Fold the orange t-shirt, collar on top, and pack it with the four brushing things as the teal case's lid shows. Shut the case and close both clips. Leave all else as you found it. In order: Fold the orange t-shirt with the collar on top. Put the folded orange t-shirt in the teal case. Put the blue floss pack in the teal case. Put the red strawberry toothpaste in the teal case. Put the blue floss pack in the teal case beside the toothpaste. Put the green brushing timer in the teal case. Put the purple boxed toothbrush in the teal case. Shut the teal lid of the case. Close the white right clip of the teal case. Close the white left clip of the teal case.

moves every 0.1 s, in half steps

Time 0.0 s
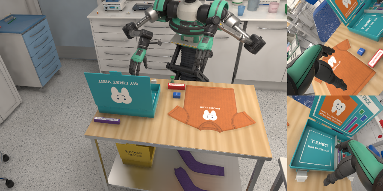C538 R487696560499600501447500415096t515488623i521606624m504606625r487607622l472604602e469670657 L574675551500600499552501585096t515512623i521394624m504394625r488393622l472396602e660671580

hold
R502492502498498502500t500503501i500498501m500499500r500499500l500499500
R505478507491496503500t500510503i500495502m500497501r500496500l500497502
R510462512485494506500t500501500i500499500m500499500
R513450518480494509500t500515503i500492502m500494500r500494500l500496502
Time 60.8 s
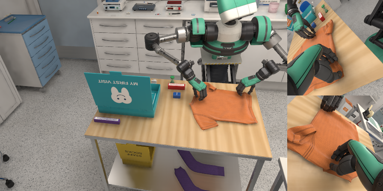C538 R573732536500600500587500451012t515533624i521559625m504561625r488561622l472563609e506674615 L645731540500600500598500480034t515478624i521429626m504428625r488429622l472426609e729712580

Rt501514496i499493498m501496499r500493500l500493500 L500506500
R500500500t501507498i500496498m500498499
Rt500499500i500499499m500499500r500497500l500497500
Rt500496501i500499500m500500501 Lt500499500i501502500r500502500l500501500
R496500501i500500501 Lt501492499i500505499m500502500r500505500l500506500
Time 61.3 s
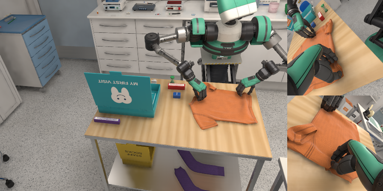C538 R573732536500600500587500451002t516540622i521556624m504558624r488554622l472556609e506674615 L645731540500600500598500480034t515478624i521429626m504429625r488429622l472426609e729712580

R492500501t500496502i500501501m500501501 L498504502t502478494i500512497m500505498r500505500
R490500502r500499500 L496504501t504464486i499518494m500510497r500504500l500505500
R490500502l500499500 L494502501t504462482i499520493m500512496r500504500l500504500
R490500502i500499500m500499500r500498500 L496500501t503475487i500515495m500510498r500504500l500504500
R490500502l500498500 L496498501t503480489r500504500l500504500
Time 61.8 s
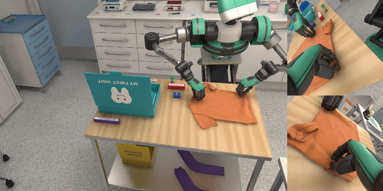C538 R571732537500600500587500451007t515536624i521557625m504558625r488553622l472555609e506674617 L644732540500600500598500481000t517453618i520439623m504439622r488436622l472434609e729713580

R489500504 L496498501t503480489i500518494m500507499r500504500l500504500
R489500504 L496498501i498519493m500508498r500504500l500505500
R490500502 L496500501t503480489m500508498r500504500
R490500502 L496500501t502480490m501508498r500504500l500504500
R490500502 L496500501t504476487i500521492m501509497
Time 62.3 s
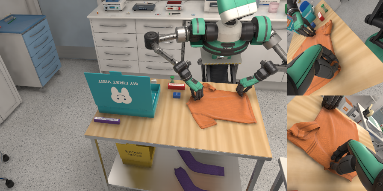C538 R569732537500600500587500451006t515536624i521557625m504558625r488552622l472553609e505673619 L643732541500600500598500480000t516453619i520440624m504441624r488442622l472440609e728713579

R489500504 L496500501t504475486i500522491m501509496r500503499l500502500
R489500504 L496500501t504474485i499524491m500511496l500502500
R489500504 L496500501t504474484i499524490r500503500l500502500
R490500502 L496502501i500525489
R488500502 L496502501t503473483i497525489m501511495r500503500l500503500
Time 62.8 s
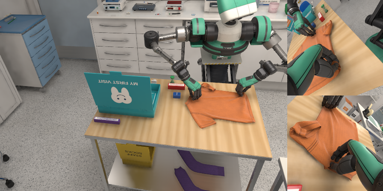C538 R566732538500600500587500451006t515536624i521557625m504558625r488552622l472553609e505673621 L642731541500600500598500480000t516452619i520440626m503443624r488445622l472444609e727713579

hold
R496500501 L498502500
Lt505472483i499526489
Li499526488m501511495
Lr500501500
R500496500 L500502500r500502500
R500486502t500499500i500501500m500501500r500503500l500503500 Li499527488
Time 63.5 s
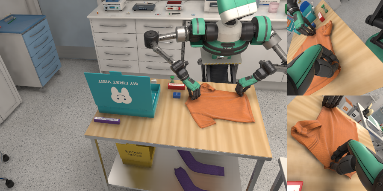C538 R565732539500600500587500451006t515536624i521557625m504557625r488552622l472554609e505673621 L641731541500600500598500480000t516452620i520440626m503444624r487448622l472446609e727713579

R502474502t500497500i500504500m500503500r500508500l500506500
R505462505t500495500i500507500m500506500r500511500l500508500
R509456507t500497500i500504500m500504500r500508500l500508500 Lt504471482l501501500
R515460510t500495500i500505500m500505500r500507500l500508500 Lm502511495
R520470515502496502500l500506500
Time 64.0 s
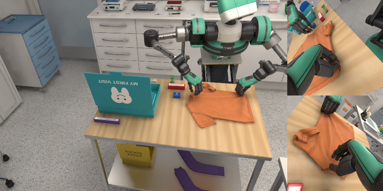C538 R567723540500600500587500451018t515530624i521563625m504564625r488564622l472565609e505672623 L641731541500600500598500481000t516452620i521440626m504444625r488448622l473447609e727713579

R527478522503494505500t500495500i500505500m500505500r500505500l500506500
R536484528503492505500m500503500
R544486533503492505500t500495500i500505500m500504500r500505500l501505500
R549490538503492505500m500503500
R549492540501492504500t500495500i500504500m500504500r500504500l500505500
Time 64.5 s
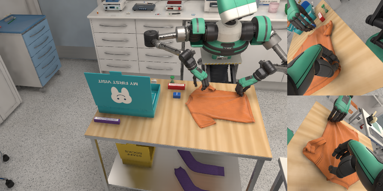C538 R577720548495600502590505457030t515524624i521570625m504569625r488570622l473572609e505671621 L641731541500600500598500481000t517452620i522440626m504443625r488448622l473447609e727713579

R546496541501492504500i500503500m500503500r500503500
R542502543502492502500
R538510542502492500500m500501500
R531520535502494500500
R522528526500496500500
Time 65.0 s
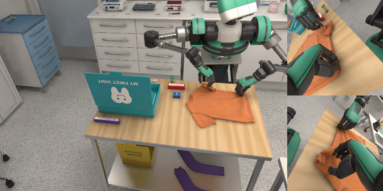C538 R586722558493600503592507463036t515522624i521572625m504572625r488573622l472575609e505672620 L641731541500600500598500481000t517452620i522440626m504443625r488448622l473447609e727713579

R512536514
R503540507
R500538502e503500496
R500530500
hold
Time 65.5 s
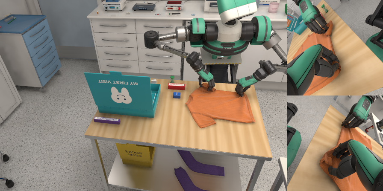C538 R587730559493600502593507463036t515521624i521572625m504572625r488573622l472575609e505672620 L641731541500600500598500481000t517452620i522440626m504443625r488448622l473447609e727713579

R500504500 Lm500512494
hold
hold
hold
R498500500r500497500l500497500 Lr500501500
R496500501t501514497i500493499m500496499r500494500l500494500
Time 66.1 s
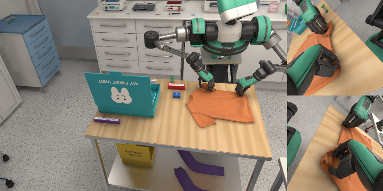C538 R587730559493600502593507463035t515522624i521572625m504572625r488571622l472573609e505672620 L641731541500600500598500481000t516452620i521440626m503444625r488449622l473447609e727713579

R496500501t503530491i499485497m500492498
R496500501t505542482i499478493m500488496
R496500501t504532484i499481493m500489496r500496500l500497500
R496500501t502519491i500486495m500490498r500495500l500495500
R496500501i500484495r500494500l501494500
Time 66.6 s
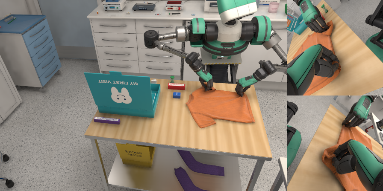C538 R586731559494600502593507463000t517551616i521560623m504559622r488563622l472566609e505672621 L641731541500600500598500480000t516452620i521440626m503444625r488449622l473447609e727713579

R496500501t502516491i500483494m500494499r500495500l501495500
R496498501t502517490i499481493m501493498r500495500l500495500
R496498501t502518490m501493498r500496500l500496500
R496500501t502520489i498480493m501492498l500497500
R496500501t502521488i498479492r500497500l500497500
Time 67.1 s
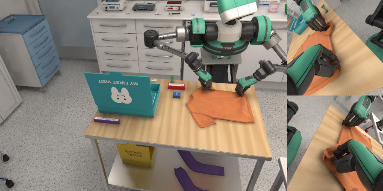C538 R585731560493600502593507463000t518551618i522560625m505556623r488557622l472559609e505672623 L641731541500600500598500480000t516452620i521440626m503444625r488449622l473447609e727713579

R496500501t502522487i498478491m500491497r500497500l500497500
R496500501t502523486i498477490m500490497r500497500l500497500
R496500501t502524485i497477490m500490496r500497500l500497500
R496500501t503524485i497476490
Ri500475489r500498500l500498500
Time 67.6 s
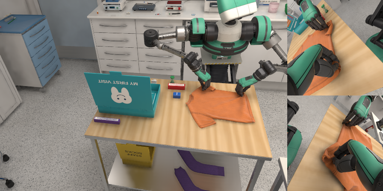C538 R584731560494600502593507463000t516552618i520559625m504549621r488553622l472555610e505672624 L641731541500600500598500480000t516452620i521440626m503444625r488449622l473447609e727713579

Rm500496498l500498500
Rt504525484i499474488m500495498r500498500
hold
Rl500499500
Rr500499499l500499500
R500498500i498473488
R500494500 L502500500
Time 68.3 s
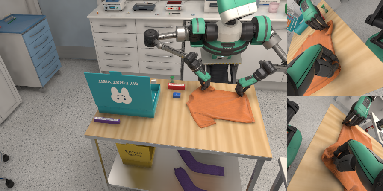C538 R584731560493600502593507463000t516553618i521559626m504546620r488550621l472552610e505672624 L641731541500600500598500480000t516452620i521440626m503444625r488449622l473447609e727713579

R500484500 L502494500502500498500
R501474496t504525483r500499500l501499500 L500488498504500499500
R499464492 L499482496504502499500
R500460490 L499480494506502499500
R500458486 L499478494506500499500
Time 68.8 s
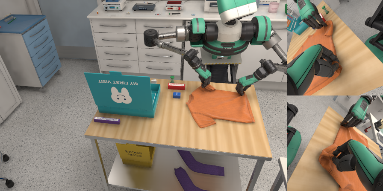C538 R584724559494600502593507463000t517553619i523558626m504546620r488549621l473551610e505671623 L641728540501600503598500480000t516452620i521440626m503444625r488449622l473447609e726712577

R498458484 L500480490508498499500
R499460480 L500480490509500497500
R499462478 L498482486510500498500
R498462473 L496480483510500498500
R497462467 L497482479512500498500
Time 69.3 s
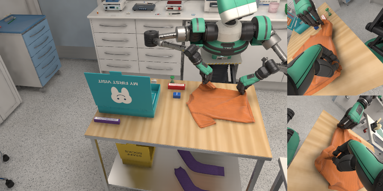C538 R583714553493600502593507463000t517553619i523558626m504546620r488549621l473551610e505670619 L641724538502599511598500480000t516452620i521440626m503444625r488449622l473447609e722710572

R498464463 L495482477513500496500
R498470459 L494486475513500496500
R498474457 L494488473513500496500
R498482457 L496492473512500498500
R498488459e508492471 L496494475512500498500
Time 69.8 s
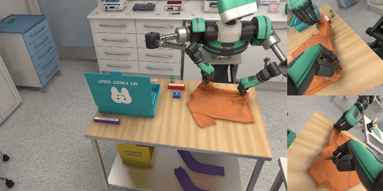C538 R583707543493600503593507463000t517553619i523558626m504546620r488549621l473551610e507670610 L640720532505597522598500480000t516452620i521440626m503444625r488449622l473447609e715707566

R496498459 L495498477512500498500
R496502457498500498500 L494500475512500498500
R497512455 L494504475512500498500
R497514453498500498500 L494506475511500496500
R495518455498500498500 L495506477511500496500
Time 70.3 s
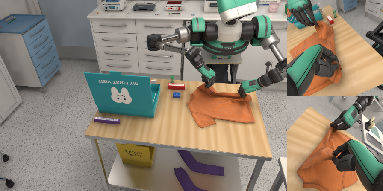C538 R582708533494600502593506463000t517553619i523558626m504545620r488549621l473551610e510670602 L639720526506594532598501480000t517452620i521440626m503444625r488449622l473447609e708704562

R494518457 L495506477510500498500
R496520459498500498500 L497508479510500498500
R498520461498500498500 L497508481510500498500
R497524465499500496500 L496508483509500497500
R497526467 L496508485506500499500
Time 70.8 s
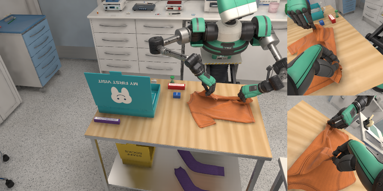C538 R581714522497600502593504464000t517553619i523558626m504545620r488549621l473551610e513672596 L638722521509590542598500480000t517452620i521440626m503444625r488449622l473447609e702701559

R496532471498500498500 L498510488506500499500
R498534473496500497500 L498510488506500499500
R498538475 L498512490506500499500
R497538477498500498500 L498512490506500499500
R499534482e505506491 L499510492504500499500
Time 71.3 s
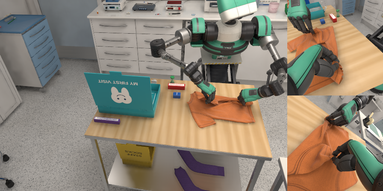C538 R580723515499600501593501464000t517554619i523558626m504545620r488549621l473551610e515676593 L637725518509588547598500480000t517452620i521440626m503444624r488449622l473447609e697699557

R498526488 L501508494502500498500
R499516492 L500504498502500498500
hold
hold
hold
hold
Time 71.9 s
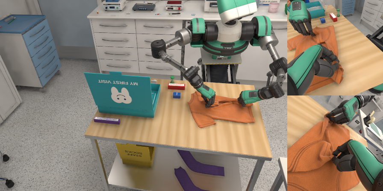C538 R580727513499600500593501464000t517554619i523558626m504545620r488549621l473551610e516676592 L637726517510587549598500480000t517452620i521440626m503444624r488449622l473447609e696699557

hold
L500502500
hold
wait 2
R500502500 L502504502
R500506498 L502508502
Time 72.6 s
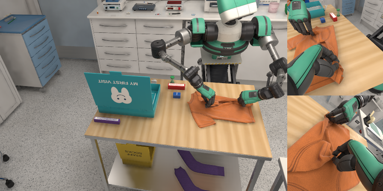C538 R580727513499600500593501464000t517554619i523558626m504545620r488549621l473551610e516676592 L637727518510587549598500480000t517452620i521440626m503444624r488450622l473447609e696699557

R500508498500500498500 L503510505
R500508498 L503508507
R500504498 L504506511
R500502498 L505504517
R500500498 L507504521e523510510
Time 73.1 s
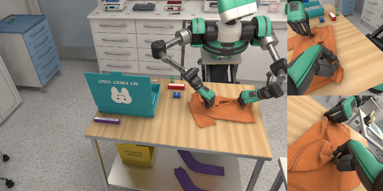C538 R580728513500600501593500464000t517554619i523558626m504545620r488549621l473551610e516677591 L638728520510587548598500480000t517452620i521440626m503444624r488451621l473447609e698701558

L509504524
L507502521
R500500500 L505504517
L502504510
hold
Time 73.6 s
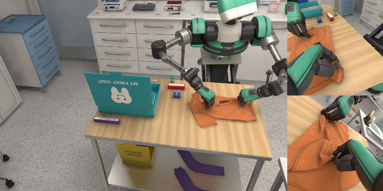C538 R580729513500600500593500464000t517554619i523558626m504545620r488549621l473551610e516677591 L639728523510587548598500480000t517452620i521440626m503444624r488452621l473447609e702703560

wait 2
R500498500t503521486i497476489m500499500r500501501l500501500 L502498500t504474485i498526489m502510496r499497501
R500496500t501507496i498485494m500504502r500504501l499504500 L504496499t501488495i499516494m502505498r499494501l499496500e507490497
R500494500t499486504i499499499m500512504r500508500l500507500 L505492497t499509502i499503498m501496500r500488501l499491500
R500492500t499483506m500511505l500508500 L505490495t498513504i499502499m500498500r500491501l499493500
R500492500t499475506i498505499m500512503r500511500l500510500 L503490494t498520504i499496499m500492500r500486501l499490500
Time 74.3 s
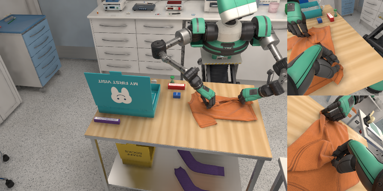C538 R580727512500600500593500464000t515542623i522558625m504555625r488557621l473559609e516677591 L640726523510587549598500480004t515461623i521442625m504442625r488442621l472440609e703701559

R500492500t499481505i499502500m500506502r500504500l500505500 L503490494i500497500m500496501r500494500l501497500
R500492500t500489501i500507500m500509500r500508500l500507500 L503490494t500510501i500493500m500493500r500492500l501493500
R500492500t500499500i500501501m500504501r500502500l500502500 L503490494t500501500i500498500m500499500r500499500l501498500
R500492500t500497499i500506500m500508500r500507500l500507500 L503492492t500503500i500494500m500494500r500495500l500493500
R500492500t500501499i500501500m500502500r500502500l500502500 L503492492t500500499i500498500m500498500r500499500l500498500e503486494
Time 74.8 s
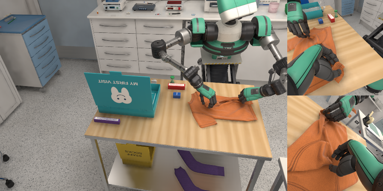C538 R580726512500600500593500464023t515528625i521565626m504566625r488566622l472568610e516676591 L641724521510587549598500480024t515473625i521434625m504434625r488433622l472431609e702700558

R500490500t500495500i500507500m500507500r500507500l500507500 L501492492t500506500i500494500m500493500r500494500l500493500
R500490498t500495500l500505500 L503492492m500496500
R500492498i500505500 L501494496t500504500
R500496500r500502500
hold
hold
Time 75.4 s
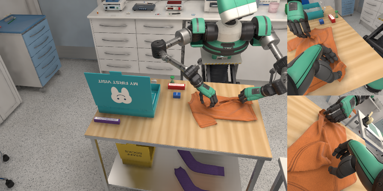C538 R580724512500600500593500464034t515522624i521571625m504571625r488572622l472573610e517676591 L641723520510587549598500480034t515478624i521429625m504429625r487428622l473426609e702697557

hold
R497494495 L500494498496498501500
R496488489500498500500 L499488494492498501500
R493480481500496500500 L500482490486496502500
R492476474500494500500 L498476488480496501500
R488470470498494500500 L500474486477494503500
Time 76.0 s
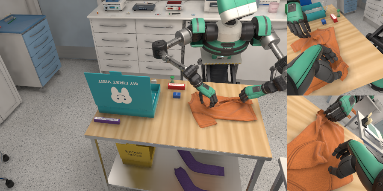C538 R578721509500600501594500466034t515522624i521571625m504571625r488572622l472573610e518675588 L641720518508591541598499482034t515478624i521429625m504429625r487428622l473426609e704697557

R486470470498494500500 L498470484475494502500
R488470472500494500500 L498474484477494503500
R490472472500494500500 L498474486477494503500
R491476476500494502500 L500480490481494503500
R493484483 L499484494488496502500
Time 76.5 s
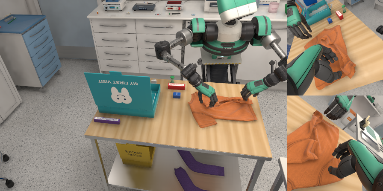C538 R575714501500600500596500471034t515522624i521571625m504571625r488572622l472573610e523674583 L640714513505597523599498488034t515478624i521429625m504429625r488428622l473426609e709695558

R495490493500498500500 L499492496494498501500
R498496498
L500498500
hold
hold
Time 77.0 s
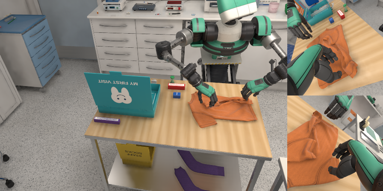C538 R575713500500600500596500472034t515522624i521571625m504571625r488572622l472573610e523674582 L640713512504598520599498489034t515478624i521429625m504429625r488428622l473426609e709695558

L501500506496502501500
L500500510490504502500t500499500r500501500l500501500
L502504514481504503500
L503506519477504505500t500498500
L505510523475504506500t500499500i500501500m500501500
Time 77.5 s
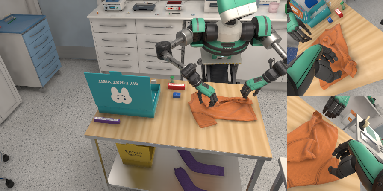C538 R575713500500600500596500472034t515522624i521571625m504571625r488572622l472573610e523674582 L640714515502600507599499486032t515476624i521429625m504429625r488429622l472427609e714697560

L504512527473506506500i499500500r500501500l500501500
L504516527473506506500i500501500
L504520527473508506500l500501500e544516533
L504522529473506506500t500495499i500502499m500501499
L504524529471506506500t500499500i500501500m500501500
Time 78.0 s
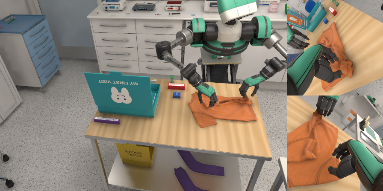C538 R575713500500600500596500472034t515522624i521571625m504571625r488572622l472573610e523674582 L641719521497598483598500481028t515474624i521431625m504431625r488430622l472428609e724702568

L505528531473504506500
L505532531475502506500
L502534525481500505500
L500532512489500504500t500501500
L499528504496500501500
